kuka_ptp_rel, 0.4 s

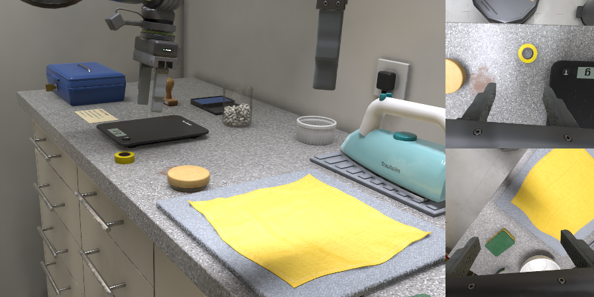R joints 60 -20 57 -4 -115 28, 598 62 266, 0 0 -100, 0 100 0, 110. L joints -22 58 120 60 -88 61, 259 430 118, -8 -10 -99, -66 75 -2, 64. Torso joints 945. Camera 610 -489 352, -20 93 -32, 97 23 3

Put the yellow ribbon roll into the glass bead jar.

R: PTP_REL {A1 0.17, A2 0.04, A3 -0.40, A4 0.12, A5 0.21, A6 0.08}
L: PTP_REL {A1 -4.28, A2 -11.24, A3 -5.11, A4 -8.30, A5 2.90, A6 7.31}
